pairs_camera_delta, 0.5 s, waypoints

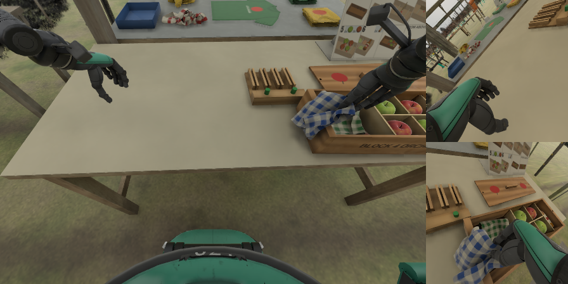R 359 -105 444, -28 52 81, 76 -39 52, 0, tips 14 36 125, 21 50 125, 3 49 127, -13 47 122, -28 90 109. L -288 -153 486, 0 55 83, -31 79 -53, 56, tips 15 -11 124, 21 -82 125, 4 -82 125, -13 -83 122, -28 -85 109. Base. Head 0 49. Camera 451, 0 -55 -83

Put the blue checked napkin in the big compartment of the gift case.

R: position x=+30 y=+6 z=+9 rotation rx=-0.1 ry=+1.7 rz=-1.2 thumb thumb_x=+3 thumb_y=+17 thumb_z=-6 index index_x=-1 index_y=-9 index_z=-4 middle middle_x=+1 middle_y=-6 middle_z=-3 ring ring_x=+0 ring_y=+0 ring_z=+0 little little_x=+0 little_y=+0 little_z=+0 | L: position x=+0 y=+0 z=+0 grip=+1 thumb thumb_x=+0 thumb_y=+0 thumb_z=+0 index index_x=+0 index_y=+1 index_z=+0 middle middle_x=+0 middle_y=+0 middle_z=+0 ring ring_x=+0 ring_y=+1 ring_z=+0 little little_x=+0 little_y=+0 little_z=+0 | base forward=+0 left=+0 turn_left=+0.0
